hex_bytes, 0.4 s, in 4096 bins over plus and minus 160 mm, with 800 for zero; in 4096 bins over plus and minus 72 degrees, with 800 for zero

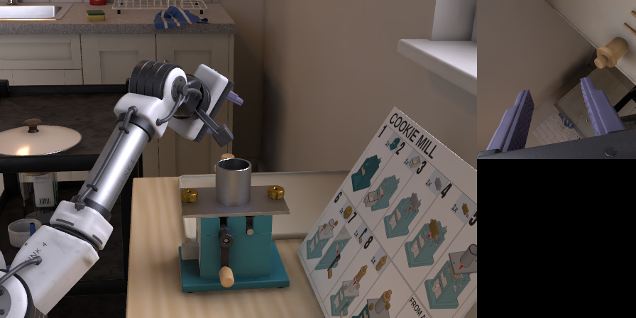R -15 321 1067, 42 42 80, -49 85 -19, 50. Base. Camera 554, 1 35 94, 100 -2 0

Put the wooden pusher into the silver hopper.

6E87F399A7C187163F8BF800800800
